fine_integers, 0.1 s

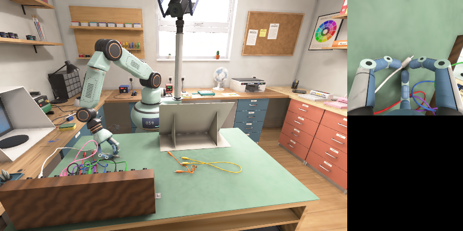R 420 -199 835, 26 49 -83, 96 -2 28, 19, tips 0 -18 133, 15 9 133, -15 9 133. Base. Camera 1140 12 1339, -92 13 -38, 13 99 1
42018,-19907,83456,-19702,-20749,-8383,1939,0,-1760,13268,1520,883,13259,-1543,909,13252,0,0,0

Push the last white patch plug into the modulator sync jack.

42019,-19908,82556,-19710,-20749,-8383,1929,0,-1752,13272,1523,852,13242,-1475,844,13254,3,-4,0
